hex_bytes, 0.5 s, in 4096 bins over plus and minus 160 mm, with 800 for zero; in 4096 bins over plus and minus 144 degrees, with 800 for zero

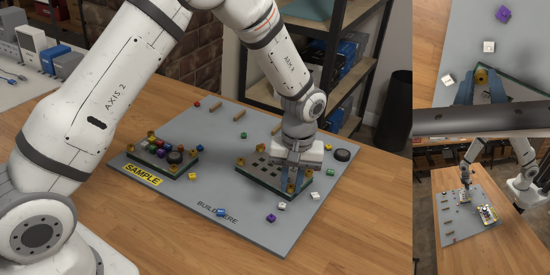R 194 608 689, 1 100 0, -98 1 21, 20. Base. Camera 1508, 0 57 82, 100 0 0

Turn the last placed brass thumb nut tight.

7FF8008007FF804963AEB800800800
